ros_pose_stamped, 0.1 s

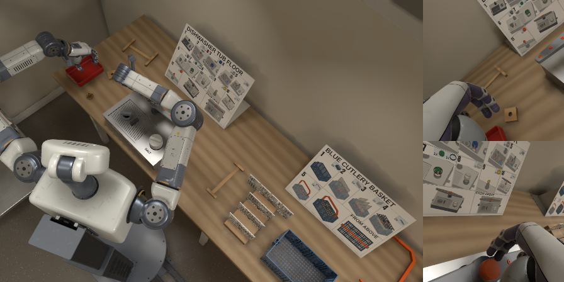R 555 7 169, 0 0 -100, 35 -94 0, 38, tips 15 20 124, 23 73 125, 6 73 125, -10 41 65, -21 39 59. L 577 329 218, 0 0 -100, -88 47 0, 46, tips 15 -16 124, 24 -78 125, 6 -77 125, -10 -40 66, -21 -39 59. Base. Camera -139 -394 1478, 41 7 -91, 34 -94 8
right_pose: {position: {x: 0.5547, y: 0.0070, z: 0.1693}, orientation: {x: 0.984, y: 0.177, z: 0.001, w: 0.001}}
right_gripper: {position: 0.0384}
right_thumb: {thumb_x: 0.0154, thumb_y: 0.0198, thumb_z: 0.1240}
right_index: {index_x: 0.0233, index_y: 0.0728, index_z: 0.1253}
right_middle: {middle_x: 0.0065, middle_y: 0.0735, middle_z: 0.1254}
right_ring: {ring_x: -0.0099, ring_y: 0.0407, ring_z: 0.0655}
right_little: {little_x: -0.0213, little_y: 0.0389, little_z: 0.0586}
left_pose: {position: {x: 0.5771, y: 0.3294, z: 0.2176}, orientation: {x: 0.516, y: -0.857, z: 0.000, w: 0.002}}
left_gripper: {position: 0.0464}
left_thumb: {thumb_x: 0.0155, thumb_y: -0.0160, thumb_z: 0.1242}
left_index: {index_x: 0.0237, index_y: -0.0776, index_z: 0.1251}
left_middle: {middle_x: 0.0060, middle_y: -0.0772, middle_z: 0.1249}
left_ring: {ring_x: -0.0096, ring_y: -0.0404, ring_z: 0.0656}
left_little: {little_x: -0.0215, little_y: -0.0392, little_z: 0.0595}
base: {forward: 0.0000, left: 0.0000, turn_left: 0.000}

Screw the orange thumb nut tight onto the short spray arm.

right_pose: {position: {x: 0.5538, y: 0.0068, z: 0.1703}, orientation: {x: 0.909, y: 0.417, z: 0.001, w: 0.001}}
right_gripper: {position: 0.0386}
right_thumb: {thumb_x: 0.0155, thumb_y: 0.0198, thumb_z: 0.1240}
right_index: {index_x: 0.0233, index_y: 0.0728, index_z: 0.1252}
right_middle: {middle_x: 0.0066, middle_y: 0.0739, middle_z: 0.1254}
right_ring: {ring_x: -0.0099, ring_y: 0.0406, ring_z: 0.0660}
right_little: {little_x: -0.0208, little_y: 0.0390, little_z: 0.0587}
left_pose: {position: {x: 0.5766, y: 0.3294, z: 0.2183}, orientation: {x: 0.516, y: -0.856, z: 0.000, w: 0.002}}
left_gripper: {position: 0.0461}
left_thumb: {thumb_x: 0.0154, thumb_y: -0.0161, thumb_z: 0.1242}
left_index: {index_x: 0.0237, index_y: -0.0774, index_z: 0.1251}
left_middle: {middle_x: 0.0058, middle_y: -0.0778, middle_z: 0.1252}
left_ring: {ring_x: -0.0096, ring_y: -0.0404, ring_z: 0.0657}
left_little: {little_x: -0.0213, little_y: -0.0393, little_z: 0.0595}
